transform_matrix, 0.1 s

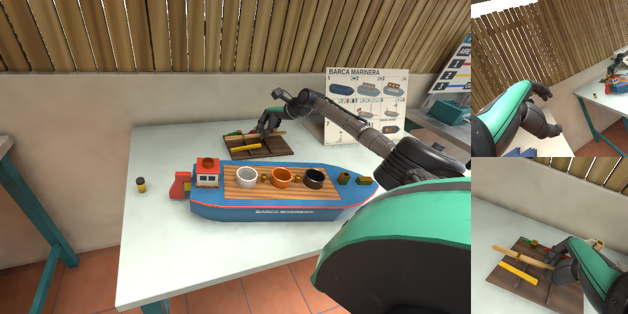R 568 -593 63, 14 33 -94, 91 -41 -1, 6, tips 15 36 124, 24 57 126, 6 57 125, -10 43 56, -22 41 51. L 367 410 344, 31 -59 -74, -65 43 -62, 61, tips 15 -9 124, 23 -84 125, 7 -84 125, -10 -40 66, -21 -39 59. Base. Head -40 32. Camera 138 -58 478, 56 -55 -62, -64 -77 10
right matrix: 0.386 0.912 0.140 0.568 0.852 -0.411 0.325 -0.593 0.354 -0.006 -0.935 0.063; gripper: 0.006; thumb: 0.015 0.036 0.124; index: 0.024 0.057 0.126; middle: 0.006 0.057 0.125; ring: -0.010 0.043 0.056; little: -0.022 0.041 0.051
left matrix: -0.691 -0.651 0.315 0.367 -0.679 0.434 -0.593 0.410 0.249 -0.623 -0.741 0.344; gripper: 0.061; thumb: 0.015 -0.009 0.124; index: 0.023 -0.084 0.125; middle: 0.007 -0.084 0.125; ring: -0.010 -0.040 0.066; little: -0.021 -0.039 0.059
base: 0.000 0.000 0.000
head: -0.699 0.551

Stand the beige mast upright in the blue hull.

right matrix: 0.341 0.927 0.156 0.563 0.868 -0.374 0.327 -0.593 0.362 0.023 -0.932 0.073; gripper: 0.000; thumb: 0.016 0.044 0.122; index: 0.023 0.052 0.124; middle: 0.006 0.053 0.123; ring: -0.011 0.043 0.056; little: -0.021 0.040 0.052
left thumb: 0.015 -0.008 0.124; ring: -0.010 -0.040 0.065
